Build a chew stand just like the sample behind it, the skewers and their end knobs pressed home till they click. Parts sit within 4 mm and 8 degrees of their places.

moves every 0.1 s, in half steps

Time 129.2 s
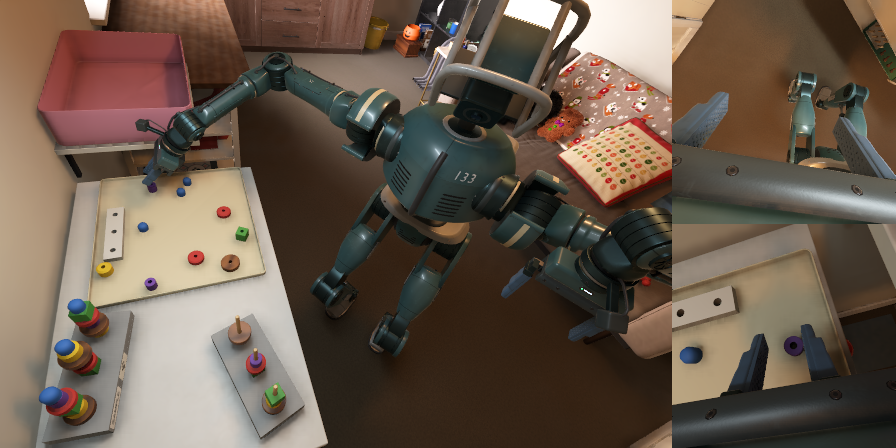C550 R394680424438576482472500596036e480617485 L611619311500600500418500558110e680591314

R493520508
R499506502
hold
hold
R500518500
R498534499
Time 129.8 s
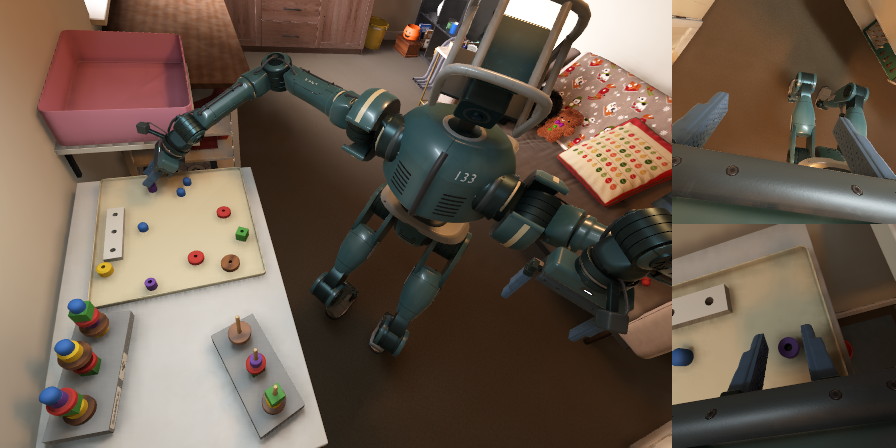C550 R394684425438576482472500596036e479618485 L611619311500600500418500558110e680591314

R498538499
R500534500
R502526501
R500516500
R500508500
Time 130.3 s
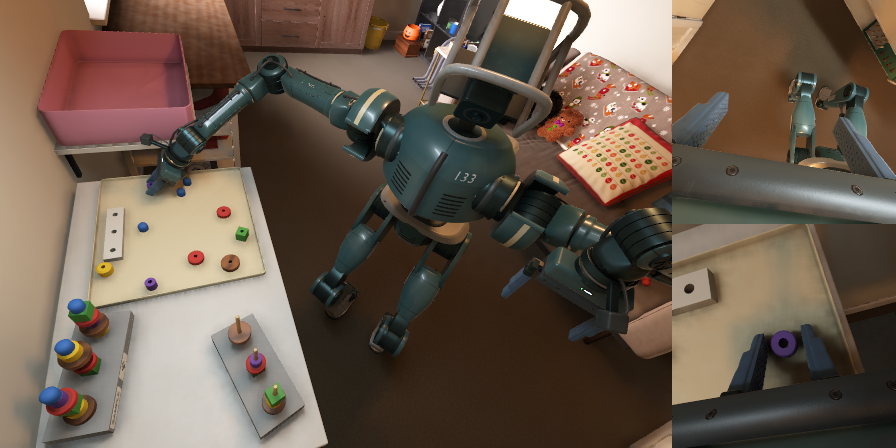C550 R394692425438576482472500596036e477618482 L611619311500600500418500558110e680591314

hold
hold
R500502500500500500464
hold
hold
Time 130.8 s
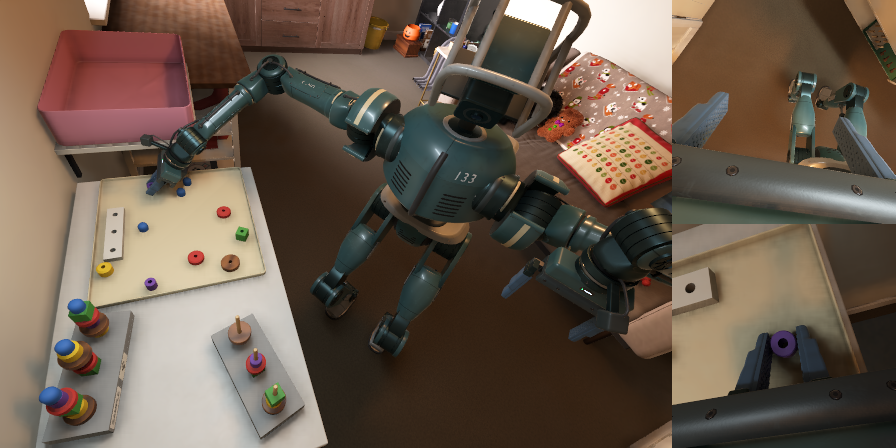C550 R394692425438576481471500596023e477618482 L611619311500600500418500558110e680591314

hold
hold
hold
R500486500
R500458500
